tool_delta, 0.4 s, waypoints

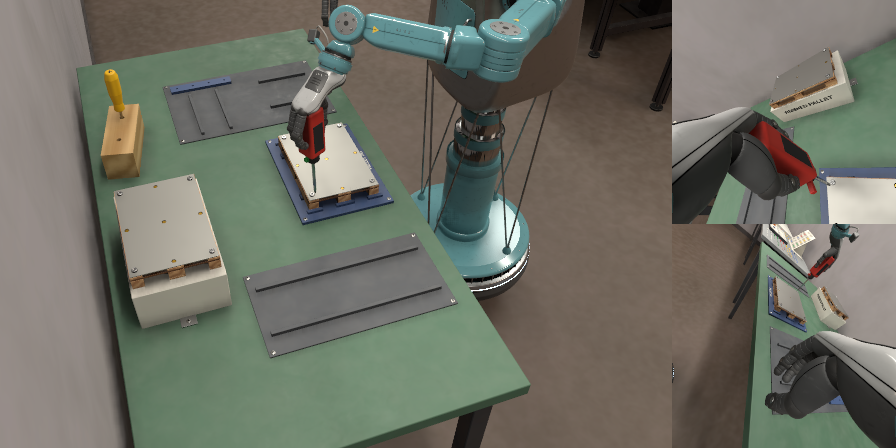R -11 892 1680, 0 100 0, -20 0 -98, 26, tips 15 26 124, 24 67 126, 6 67 125. L -50 820 1077, 0 100 0, 59 0 81, 35, tips 9 -22 123, 25 -71 125, 7 -73 125. Base. Camera 1016, 0 70 71, 100 0 0

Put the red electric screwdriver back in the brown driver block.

R500500500500500500501t500499500i500500500m500500500 L500499495500500500485t510465487i497517495m499519493 B500500500
